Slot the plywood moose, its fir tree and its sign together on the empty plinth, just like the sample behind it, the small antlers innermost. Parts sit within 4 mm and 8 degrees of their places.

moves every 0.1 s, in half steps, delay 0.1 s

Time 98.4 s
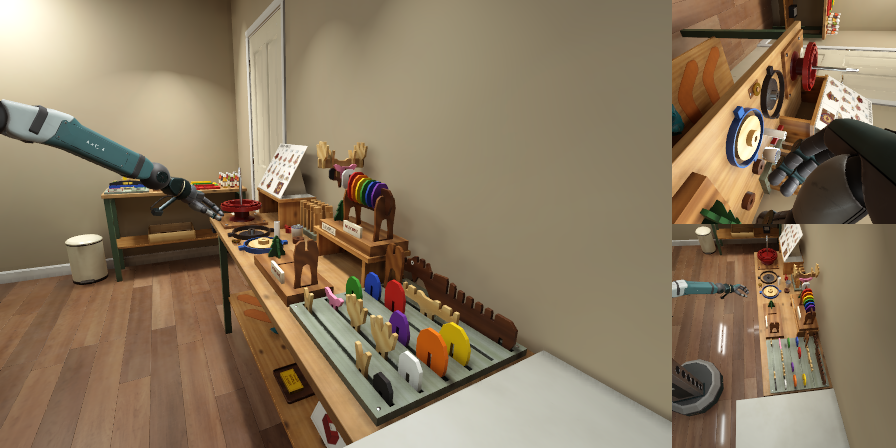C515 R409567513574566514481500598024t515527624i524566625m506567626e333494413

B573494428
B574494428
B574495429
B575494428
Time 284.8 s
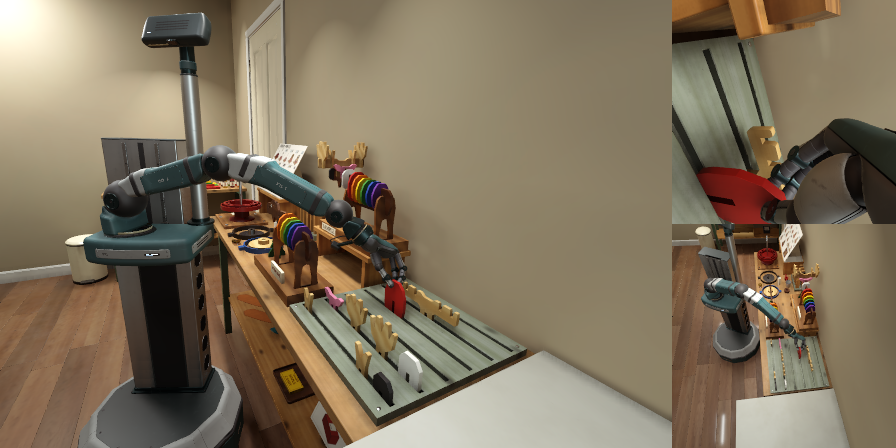C515 R543592449529579446588500547004t515536624i525556626m506556625e421518477

R483428513
R467420525500498500500
R452420538500496500500
R442424546500494500500
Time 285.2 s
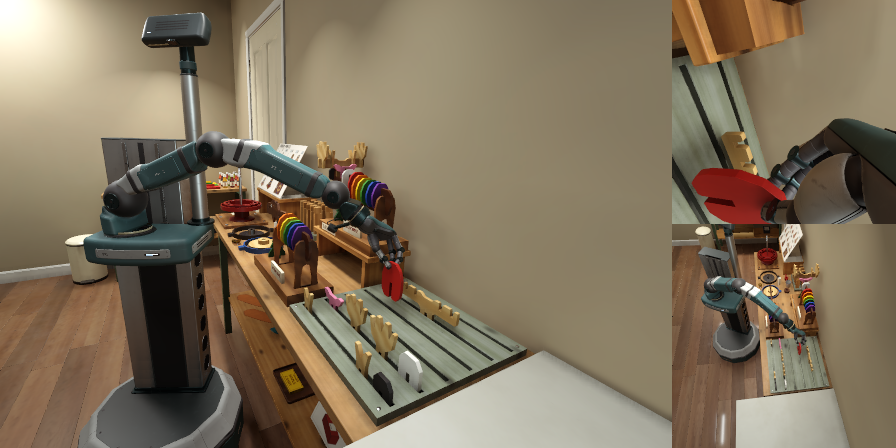C515 R538576453530579447587500549004t515536624i525556626m506556625e414503479

R437428550501494502500
R435432550501494502500
R435434550501494502500
R435432552501494502500
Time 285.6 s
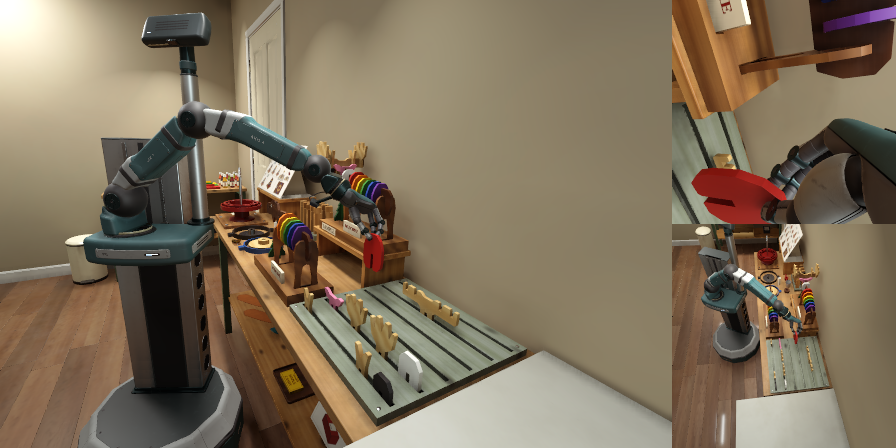C515 R524561464532579448585500553004t515536624i525556626m506556625e400486485

R435432552501492502500
R435432552501492502500
R435434550501492502500
R435432552500492500500
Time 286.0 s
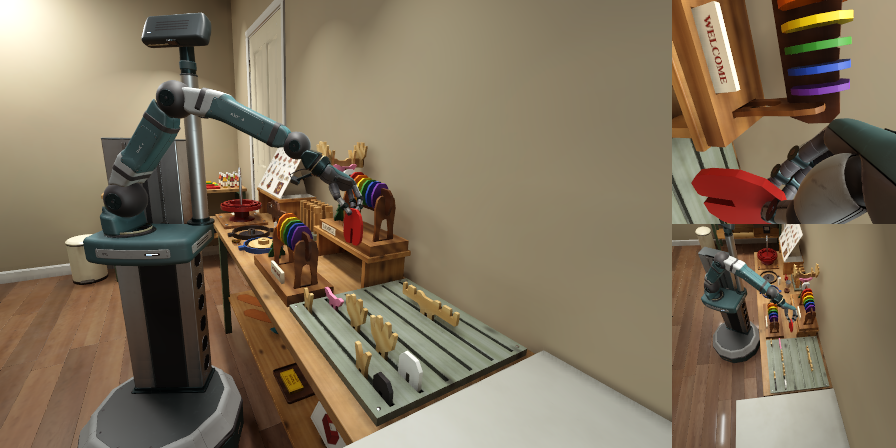C515 R510546475535579450582500557004t515536624i525556626m506556625e383474489

R435432552500492500500
R437432552501492502500
R437434550501490502500
R440438549501490502500i498493497m500495498
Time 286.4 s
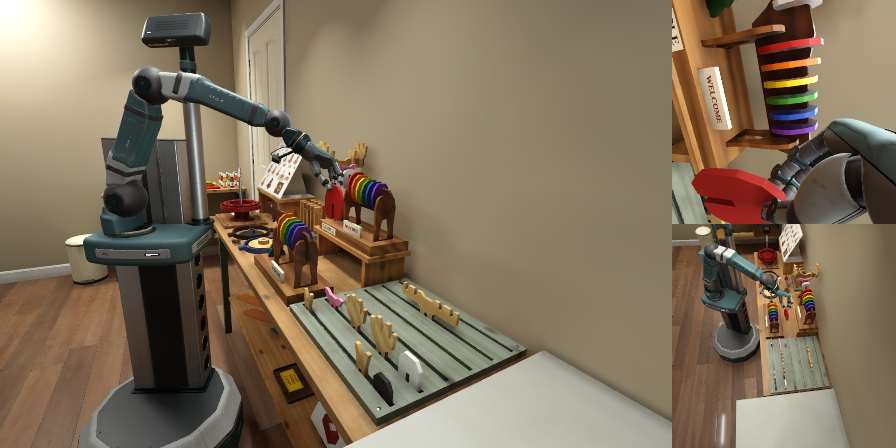C515 R496531486538579452578500563004t515536624i525556626m506556625e367467491

R447444543501492502500
R465462530500494500500
R485484514
hold
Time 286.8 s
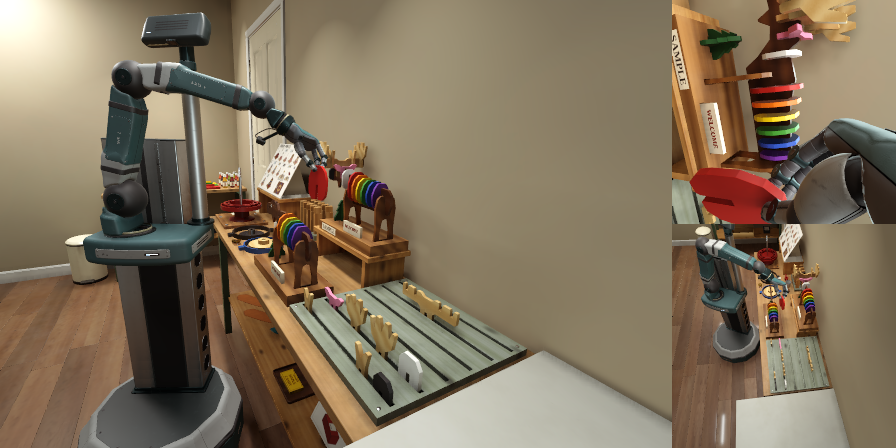C515 R486521494541579454574500567004t515536624i524555626m507556625e358465492

R502500501501500502500
R500498500
hold
B502500502
